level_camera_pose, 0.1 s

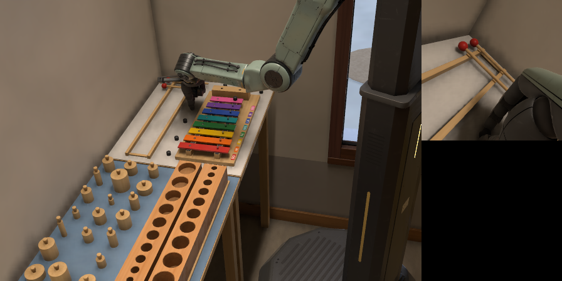R -152 1053 1648, 0 100 2, 8 -2 100, 2, tips 19 40 148, 21 70 150, 8 53 88, -14 48 78. Base. Camera 1814, -5 60 80, 100 8 0
R462763662500600502508498600002t500500500i500500500m500500500r500500500 B500500500

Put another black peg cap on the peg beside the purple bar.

R462763662500600502508498600000t501503499i501497499m500500499r500500498
